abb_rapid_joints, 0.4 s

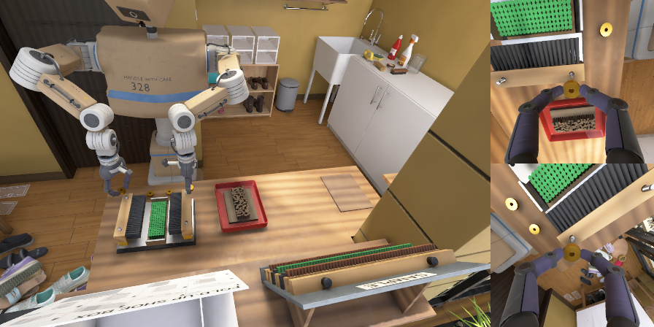R joints 108 6 -129 90 -52 17 -149, 412 -142 942, 0 0 -100, 80 -61 0, 22, tips 0 -20 146, 0 18 146. L joints 97 4 -111 78 -71 11 162, 420 107 943, 0 0 -100, -100 4 0, 22, tips 0 18 146, 0 -20 146. Torso joints 571. Base. Camera 1096 153 1689, -72 18 -68, 16 98 8
T_ROB_R: MoveAbsJ [107.7,6.1,-129.4,89.9,-52.4,17.0,-149.1], vmax, fine, tool0;
T_ROB_R: g_MoveTo 22.3;
T_ROB_R: Set_thumb [0.0,-20.4,145.6];
T_ROB_R: Set_index [0.0,18.5,146.0];
T_ROB_L: MoveAbsJ [97.0,3.9,-111.0,77.7,-71.2,10.5,161.8], vmax, fine, tool0;
T_ROB_L: g_MoveTo 22.2;
T_ROB_L: Set_thumb [0.0,18.4,145.7];
T_ROB_L: Set_index [0.0,-20.3,146.1];
Set_torso [570.7];
Set_base [0.0,0.0,0.0];

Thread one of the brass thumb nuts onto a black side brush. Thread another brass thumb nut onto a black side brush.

T_ROB_R: MoveAbsJ [107.8,5.6,-129.7,89.3,-52.0,17.5,-151.2], vmax, fine, tool0;
T_ROB_R: g_MoveTo 7.6;
T_ROB_R: Set_thumb [0.0,-8.0,141.4];
T_ROB_R: Set_index [0.0,0.9,139.1];
T_ROB_L: MoveAbsJ [96.7,3.3,-111.0,76.9,-71.3,10.5,162.4], vmax, fine, tool0;
T_ROB_L: g_MoveTo 7.4;
T_ROB_L: Set_thumb [0.0,6.6,141.3];
T_ROB_L: Set_index [0.0,-1.4,139.1];
Set_base [0.0,-0.2,0.0];
